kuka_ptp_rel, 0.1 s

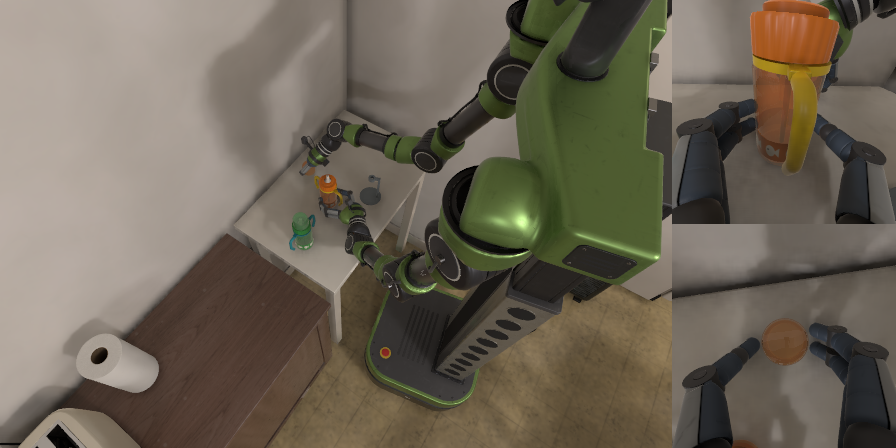R joints 11 16 63 46 -59 66, 654 -272 828, 44 -12 -89, -26 -97 0, 55, tips 0 -36 145, 12 36 147, -12 36 147. L joints -41 11 40 141 -41 -56, 518 -162 850, 90 -41 -12, -42 -91 0, 55, tips 0 36 145, 12 -36 146, -12 -36 147. Torso joints 744. Camera 158 570 2048, 21 -46 -86, -92 -39 -2

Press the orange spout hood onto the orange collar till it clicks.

R: GRIP(45.9)
R: SET_thumb({thumb_x 0.0, thumb_y 1.4, thumb_z 0.0})
R: SET_index({index_x 0.0, index_y -1.4, index_z 0.0})
R: SET_middle({middle_x 0.0, middle_y -1.4, middle_z 0.0})
L: GRIP(40.1)
